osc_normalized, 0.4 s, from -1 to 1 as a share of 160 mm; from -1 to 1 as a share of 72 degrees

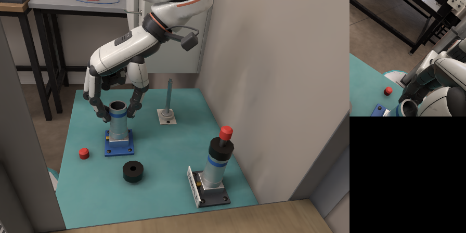R 579 -121 100, -1 -3 -100, -99 -17 1, 30, tips 20 39 176, 34 91 178, 9 89 178, -14 61 79, -31 59 72. Camera 663 -579 450, 8 79 -61, 99 -2 11

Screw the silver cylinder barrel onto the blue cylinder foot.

[0.000, -0.001, 0.000, 0.000, 0.000, 0.000, 0.57, -0.020, -0.182, 0.053, 0.017, 0.109, 0.032, 0.002, 0.077, 0.031, 0.000, 0.000, 0.000, 0.000, 0.000, 0.000]
